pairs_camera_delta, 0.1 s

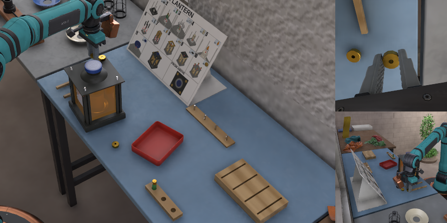R -293 -224 1959, -4 71 70, -68 -53 50, 22. Base. Camera 2105, 4 -71 -70

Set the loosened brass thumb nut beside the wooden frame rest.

position x=+1 y=+19 z=+33 rotation rx=+0.0 ry=+4.8 rz=+4.4 grip=-22 | base forward=+0 left=+0 turn_left=+0.0
